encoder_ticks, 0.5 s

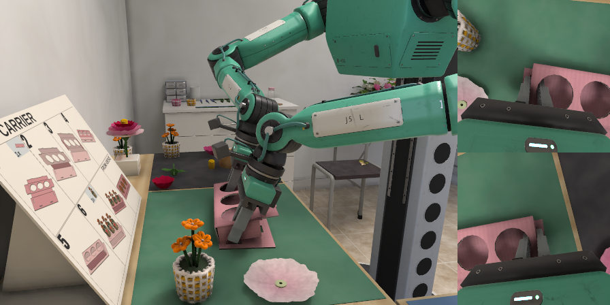R joints 66 6 -102 87 46 -81 -72, 544 63 24, 33 -10 -94, -30 -96 -1, 13. L joints 49 51 -76 99 47 -57 -143, 607 273 22, 38 -10 -92, -30 -96 -1, 15. Torso joints 710. Base. Camera 816 843 346, -32 -91 -27, -94 33 0
2796,2117,893,3039,2571,1126,1228,13,2600,2628,1187,3174,2577,1401,422,15,710,0,0,2048

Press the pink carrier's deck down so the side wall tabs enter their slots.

2793,2119,895,3038,2580,1130,1222,12,2597,2629,1184,3174,2581,1404,417,30,710,0,0,2048
